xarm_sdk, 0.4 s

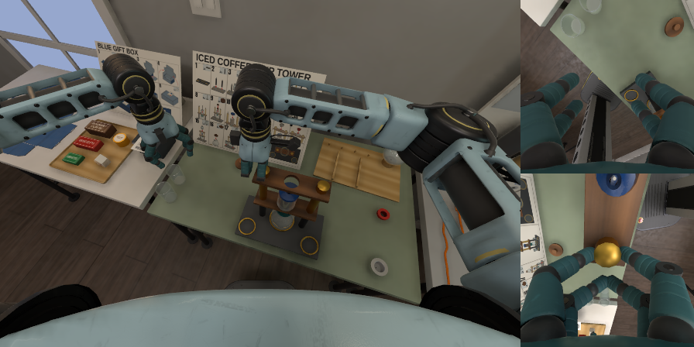R 405 12 1065, -1 0 -100, -99 16 1, 22, tips 19 -19 130, 19 19 131, -19 5 126, -19 -5 126. L 464 240 1052, 0 0 -100, 50 -87 0, 62, tips 19 39 131, 19 -39 131, -19 -39 131, -19 39 131. Base. Head 0 58. Camera 124 3 1497, 53 0 -85, 0 -100 0
right.set_servo_cartesian([405.4, 12.0, 1065.2, 179.6, 0.0, -99.1])
right.set_gripper_position(167)
right.move_thumb(18.5, -18.8, 130.1)
right.move_index(18.6, 19.4, 131.0)
right.move_middle(-18.6, 4.8, 126.1)
right.move_ring(-18.6, -4.7, 126.1)
left.set_servo_cartesian([464.0, 240.3, 1051.6, -180.0, 0.2, 30.1])
left.set_gripper_position(473)
left.move_thumb(18.9, 39.1, 130.7)
left.move_index(18.6, -39.2, 130.9)
left.move_middle(-18.6, -39.1, 130.9)
left.move_ring(-18.6, 39.1, 131.0)
base.move(0.0, 0.0, 0.0)
head.move(0.1, 58.0)

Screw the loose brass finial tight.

right.set_servo_cartesian([420.0, -1.2, 1065.6, 180.0, -0.1, -159.8])
right.set_gripper_position(56)
right.move_thumb(18.8, 12.6, 112.9)
right.move_index(18.6, -26.4, 98.1)
right.move_middle(-18.6, -24.4, 102.7)
right.move_ring(-18.6, 24.4, 102.7)
left.set_servo_cartesian([463.9, 240.0, 1051.7, -179.9, 0.1, 30.1])
left.set_gripper_position(477)
left.move_thumb(18.9, 39.3, 130.7)
left.move_index(18.6, -39.5, 130.9)
left.move_middle(-18.6, -39.4, 130.9)
left.move_ring(-18.6, 39.2, 131.1)
base.move(0.1, 0.0, 0.0)
head.move(-0.1, 57.9)
